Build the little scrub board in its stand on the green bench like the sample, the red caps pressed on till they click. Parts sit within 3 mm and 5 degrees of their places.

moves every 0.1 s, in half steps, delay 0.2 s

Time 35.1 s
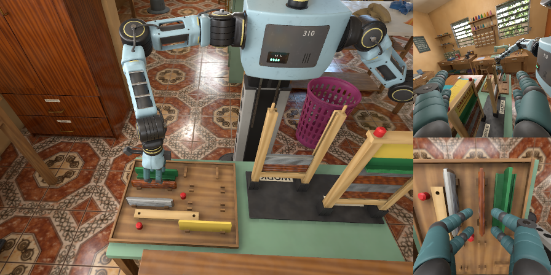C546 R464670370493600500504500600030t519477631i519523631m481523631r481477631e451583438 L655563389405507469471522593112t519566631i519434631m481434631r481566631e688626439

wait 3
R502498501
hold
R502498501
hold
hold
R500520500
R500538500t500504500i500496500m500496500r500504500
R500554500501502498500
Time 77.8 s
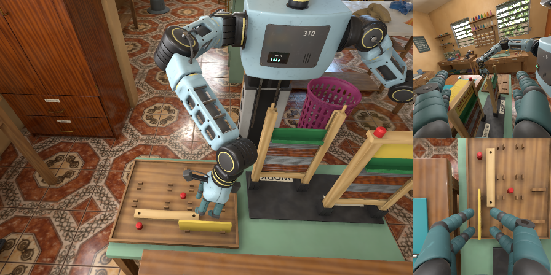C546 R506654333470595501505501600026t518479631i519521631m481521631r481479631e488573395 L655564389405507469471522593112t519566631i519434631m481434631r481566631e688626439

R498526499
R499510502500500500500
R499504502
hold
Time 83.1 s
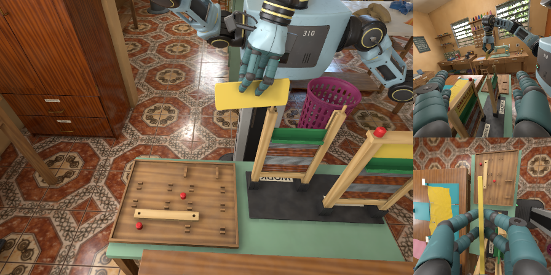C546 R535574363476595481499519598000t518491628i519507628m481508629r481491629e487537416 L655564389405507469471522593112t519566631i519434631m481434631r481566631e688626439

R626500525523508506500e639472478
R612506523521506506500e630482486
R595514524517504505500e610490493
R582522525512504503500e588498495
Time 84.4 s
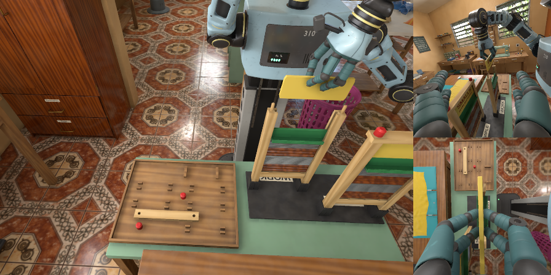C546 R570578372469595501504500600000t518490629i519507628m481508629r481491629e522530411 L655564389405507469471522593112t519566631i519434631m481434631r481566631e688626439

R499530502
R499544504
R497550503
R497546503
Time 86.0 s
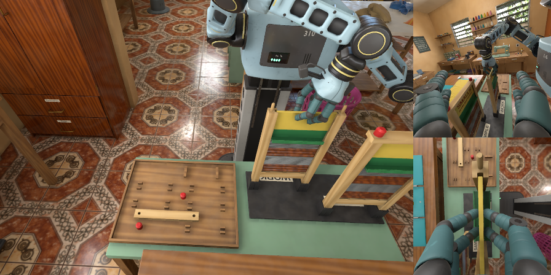C546 R571604372469595501505500600004t518489629i519509629m481509629r481489629e520536405 L655564389405507469471522593112t519566631i519434631m481434631r481566631e688626439

Ri500499499
hold
Rt500500499m500499499
Ri500498499r500501499
Rm500498499
R497486503i500498500
R497460503e504486514
R495426503t500501500
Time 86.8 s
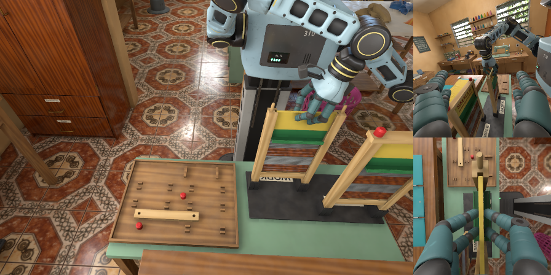C546 R571604372469595501504500600005t518488628i519509628m481510629r481489629e520536405 L655564389405507469471522593112t519566631i519434631m481434631r481566631e688626439

R494396500
R471392494497500497500t500485502i500516501m500516502r500486501
R434410484490498493500t500477502i500524501m500524502r500478501
R397442474480496488500t500482501i500521501m500520501r500481501
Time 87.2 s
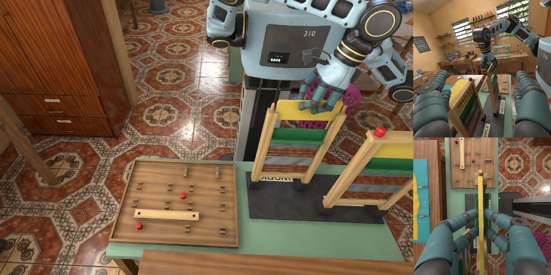C546 R570593372470595501504500600006t518487629i519510629m481510629r481488629e520534408 L655564389405507469471522593112t519566631i519434631m481434631r481566631e688626439

R372470467473494484500t500493501i500510501m500510501r500491501
R361490463470492481500t500500501
R359504463470492481500e355516553
R360516465472494482500t500501500e362530555
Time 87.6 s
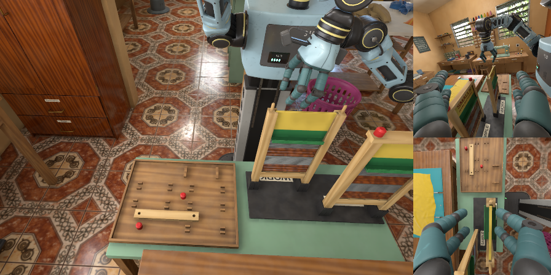C546 R555583367476597490503510599047t518468631i519531631m481531631r481469631e506530413 L655564389405507469471522593112t519566631i519434631m481434631r481566631e688626439

R364530466473494484500
R370548468480496488500
R376566468488496490500e397578527
R386582470498498493500e415582514
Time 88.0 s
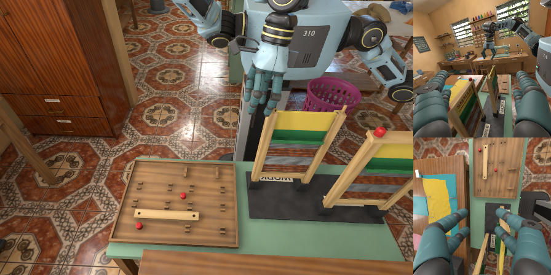C546 R533586361487596475501526597046t518469631i519531631m481531631r481469631e483534422 L655564389405507469471522593112t519566631i519434631m481434631r481566631e688626439

R393594473505500495500
R401604477509502496500e445578503
R404608480511502497500e454578502
R406610480511502497500e461578499
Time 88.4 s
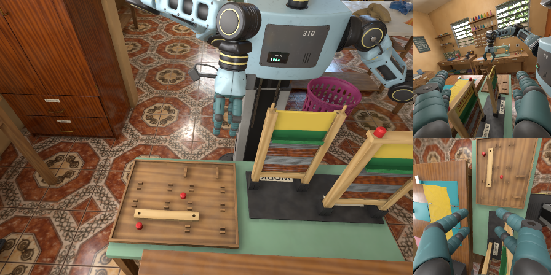C546 R515599355492596473501527596046t518469631i519531631m481531631r481469631e468547426 L655564389405507469471522593112t519566631i519434631m481434631r481566631e688626439

R406610480513502497500e467576499
R406610478513502497500
R406612478513502497500
R406610478514502496500e488554490
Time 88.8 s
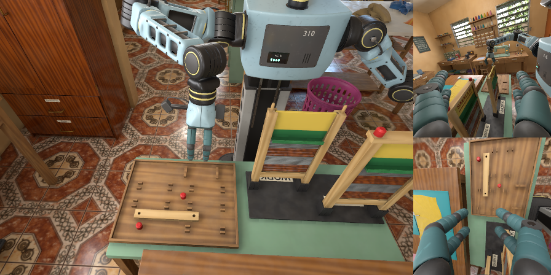C546 R500617352494598480502520598046t518469631i519531631m481531631r481469631e461559426 L655564389405507469471522593112t519566631i519434631m481434631r481566631e688626439

R406610478516502494500e494552484
R408612479516502494500e503544474
R412616480516502496500
R418618481513502497500
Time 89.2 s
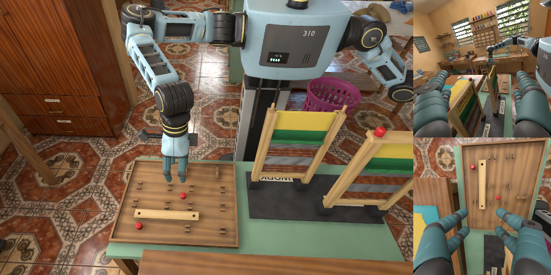C546 R485635348497599489503511599046t518469631i519531631m481531631r481469631e458568425 L655563389405507469471522593112t519566631i519434631m481434631r481566631e688626439

R424620483509502498500
R431622485507502498500
R439624487
R451612489502500499500
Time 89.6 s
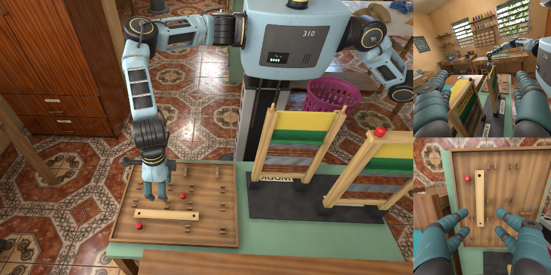C546 R472654345499600497505503600046t518469631i519531631m481531631r481469631e460575420 L655564389405507469471522593112t519566631i519434631m481434631r481566631e688626439

R465590492
R479560494500500500500
R490532497
hold
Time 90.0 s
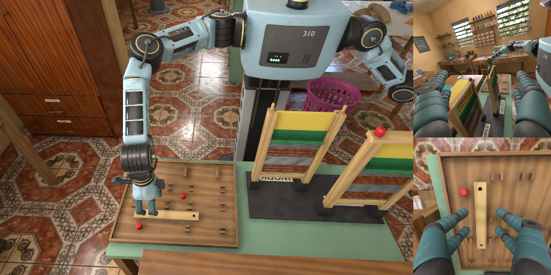C546 R464671344500600500505500600046t518469631i519531631m481531631r481469631e463583414 L655564389405507469471522593112t519566631i519434631m481434631r481566631e688626439

hold
hold
hold
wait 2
R504498501
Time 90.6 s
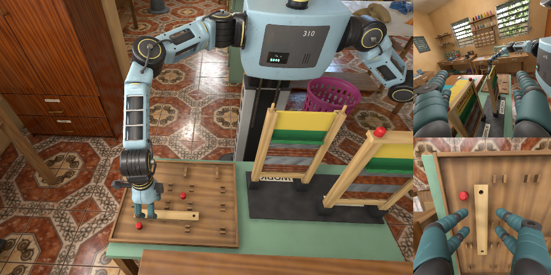C546 R463674343500600499505501600046t518469631i519531631m481531631r481469631e464585413 L655564389405507469471522593112t519566631i519434631m481434631r481566631e688626439

hold
hold
R502500501
hold
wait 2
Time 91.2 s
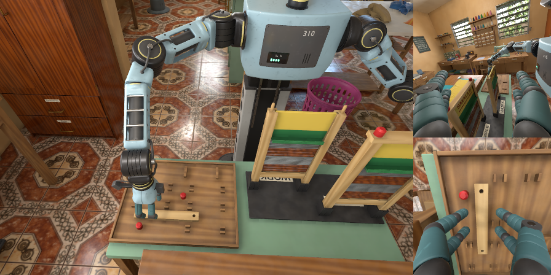C546 R464674343500600499505501600046t518469631i519531631m481531631r481469631e465585412 L655564389405507469471522593112t519566631i519434631m481434631r481566631e688626439

R498518501
R498540499500498500500t500501500m500499500
R498554499t500507499i500489498m500488498r500511498
R500556500t500505500i500495500m500495500r500505500
R499548502t500505500i500496500m500495500r500504500
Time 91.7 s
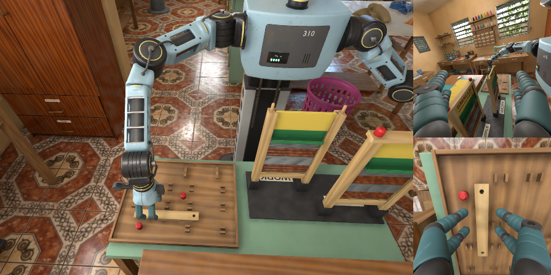C546 R463676343500600499505501600046t518469631i519531631m481531631r481469631e465587412 L655563389405507469471522593112t519566631i519434631m481434631r481566631e688626439

R499538502t500504501i500497501m500496501r500503501
R499522502t500505500i500496500m500495500r500504500
Rt500505500i500496500m500495500r500504500
Rt500506500i500495500m500499500r500505500
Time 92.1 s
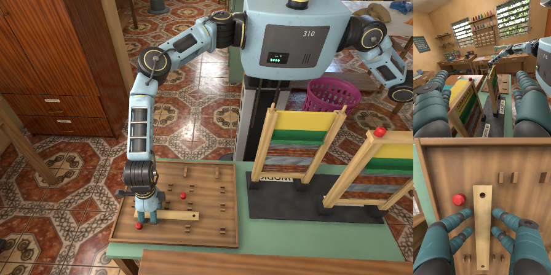C546 R463685343500600500504500600033t518476631i519525631m481524631r481475631e468591409 L655564389405507469471522593112t519566631i519434631m481434631r481566631e688626439

R501502502t500502499i500498500m500497499r500501500
Rt500512496i500482494m500480493r500518494
Rt500522490i500466483m500465482r500532484
Rt500528485i500458474m500458474r500540475
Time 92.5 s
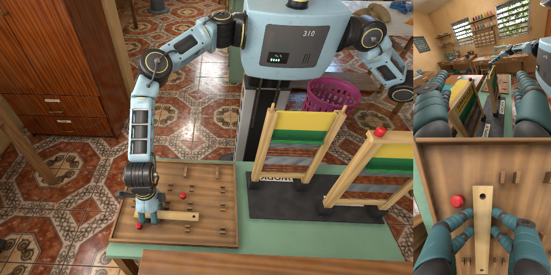C546 R463686342500600499504501600027t518480632i519523631m481522631r481478631e469592409 L655564389405507469471522593112t519566631i519434631m481434631r481566631e688626439

Ri500460475
R499490502t500527486r500539476
R499472502
R499446502
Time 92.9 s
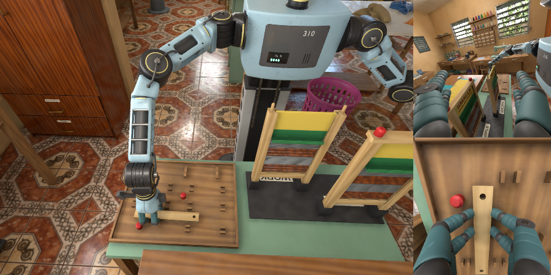C546 R463686342500600499504501600023t518481630i519521631m481520631r481480630e469592409 L655564389405507469471522593112t519566631i519434631m481434631r481566631e688626439

R499420502
R501398502e475442522
R507378506498500499500
R512364510496500501500
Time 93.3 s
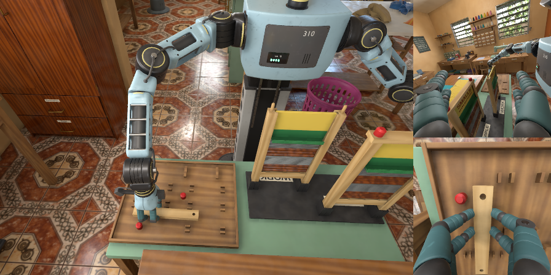C546 R463680342500600499504501600023t518481630i519521631m481520631r481481630e466589411 L655564389405507469471522593112t519566631i519434631m481434631r481566631e688626439

R517358513494500500500
R522356519491500502500
R528358520491500502500
R535360522489500501500
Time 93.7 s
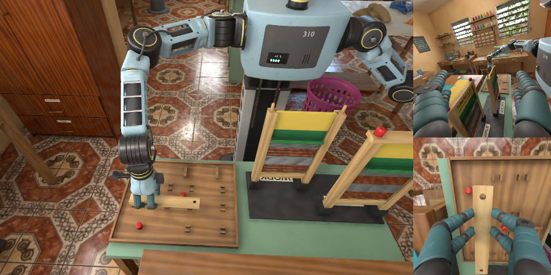C546 R465657343499600496504504600023t518481630i519521631m481520631r481481630e460576420 L655564389405507469471522593112t519566631i519434631m481434631r481566631e688626439

R543364524489500501500
R552368529487500501500
R559372533483498502500e486472542
R566374537481498503500
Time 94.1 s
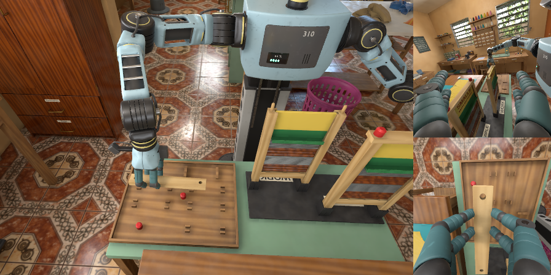C546 R470637346498600491504509599023t518481630i519521631m481520631r481481630e457572426 L655563389405507469471522593112t519566631i519434631m481434631r481566631e688626439

R572378539482498503500
R574380539483500502500
R576382540485500500500
R579384538485500500500
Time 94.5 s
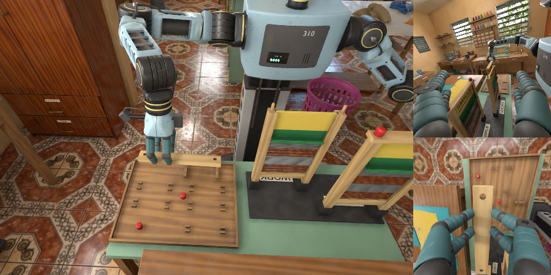C546 R482615352496598479503521598023t518481630i519521631m481520631r481481630e454568434 L655563389405507469471522593112t519566631i519434631m481434631r481566631e688626439

R585386538487500503500
R594394536489500501500t500526487i500459474e523446486
R605404531
R617420526502498499500
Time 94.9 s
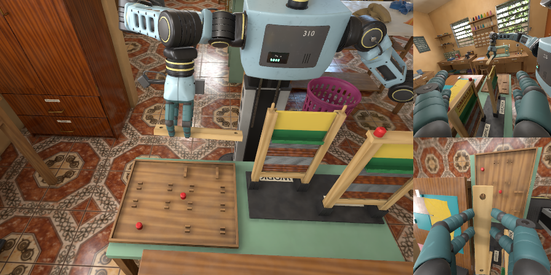C546 R492598357496596472503528596023t518481630i519521631m481520631r481481630e455564435 L655564389405507469471522593112t519566631i519434631m481434631r481566631e688626439

R628436519511498497500
R636454513518498497500
R642470506522500496500e591432428
R645484503526500495500e600442424
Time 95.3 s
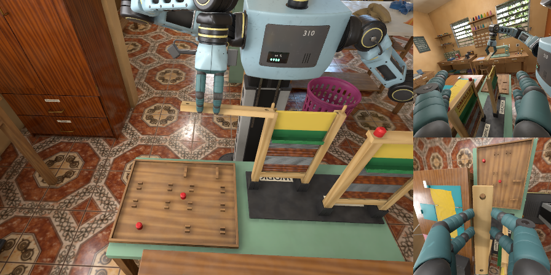C546 R510585361495596471502529596023t518481630i519520631m481520631r481481630e462554429 L655563389405507469471522593112t519566631i519434631m481434631r481566631e688626439

R647494501529500493500e608452424
R639500499529498493500
R624502501527498493500
R607508505522498494500
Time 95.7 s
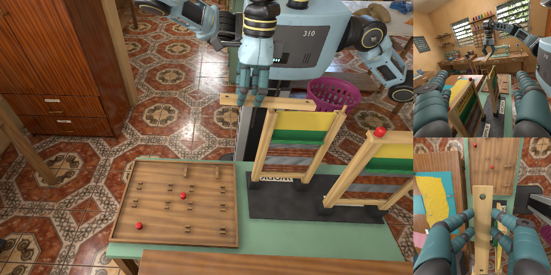C546 R532581361497599484503516599023t518481630i519520631m481520631r481481630e476544417 L655564389405507469471522593112t519566631i519434631m481434631r481566631e688626439

R594516512516500494500
R578524518511500497500
R560528523507500498500
R542524522
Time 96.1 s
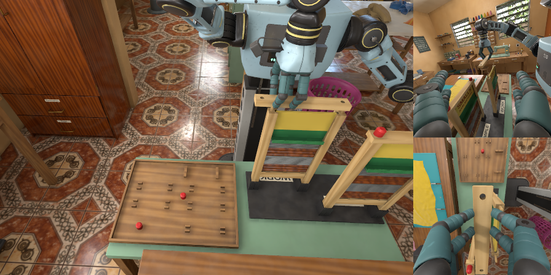C546 R551582361499600498502502600023t518481630i519520631m481520631r481481630e491541408 L655564389405507469471522593112t519566631i519434631m481434631r481566631e688626439

hold
hold
R501500504501500498500
hold
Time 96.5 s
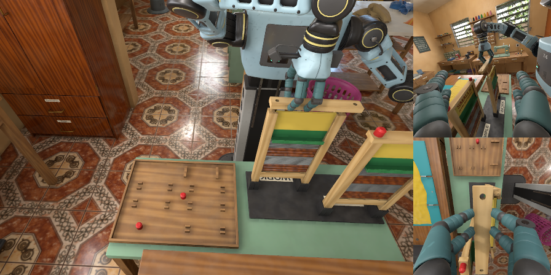C546 R560586364499600501502499600023t518481630i519520631m481520631r481481630e496541405 L655564389405507469471522593112t519566631i519434631m481434631r481566631e688626439

R498500501
R498500501
hold
hold
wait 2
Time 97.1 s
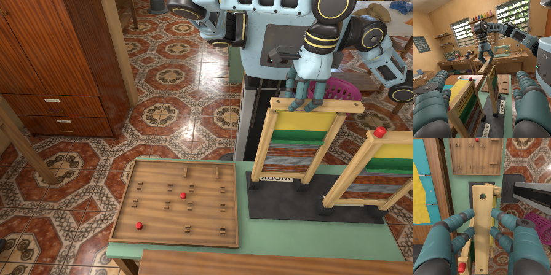C546 R560586364500600501502499600023t518481630i519520631m481520631r481481630e496542405 L655564389405507469471522593112t519566631i519434631m481434631r481566631e688626439

R497498503t500525488
R495498505
hold
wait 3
R499504518
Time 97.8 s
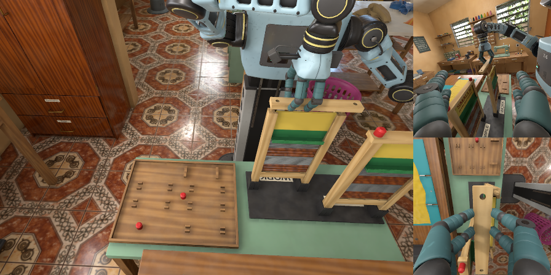C546 R560586365500600501503499600023t518481630i519520631m481520631r481480630e496542405 L655564389405507469471522593112t519566631i519434631m481434631r481566631e688626439

R499508535
R500512546501498498500
R498512543
R498514531
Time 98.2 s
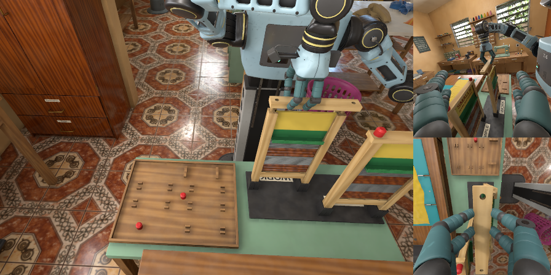C546 R560588368500600501502499600023t518481630i519520631m481520631r481480630e494542406 L655564389405507469471522593112t519566631i519434631m481434631r481566631e688626439

R497516518
R498516508
R499514504
R499510504
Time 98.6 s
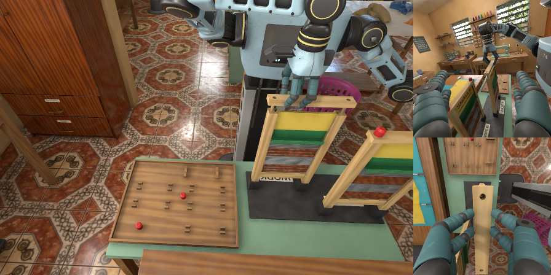C546 R560590372501600501502499600023t518481630i519520631m481520631r481480630e492542407 L655564389405507469471522593112t519566631i519434631m481434631r481566631e688626439

hold
R497502503
hold
hold
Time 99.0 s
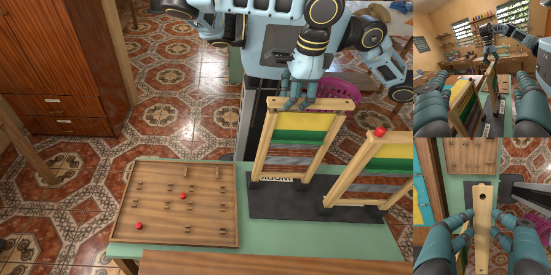C546 R560591372501600501502499600023t518481630i519520631m481520631r481480630e492542407 L655564389405507469471522593112t519566631i519434631m481434631r481566631e688626439

R498510501
R497520503e500502500
R497526503
R497526503t500519492i500467482m500467483r500531484
R498518501t500507498i500488496m500488496r500511496
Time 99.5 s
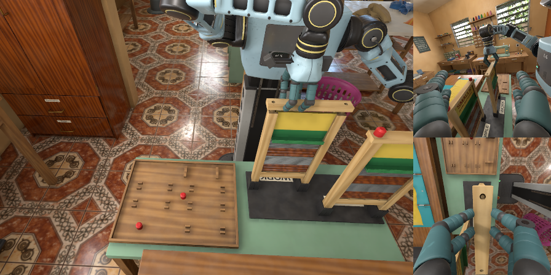C546 R560593372501600501502499600023t518481630i519520631m481520631r481480630e492543406 L655564389405507469471522593112t519566631i519434631m481434631r481566631e688626439

Rt500499500i500501500m500501500r500499500
Rt500497500i500503500m500503500r500497500
R497500503t500496500i500505500m500505500r500496500
Rt500493500i500506500m500506500r500494500
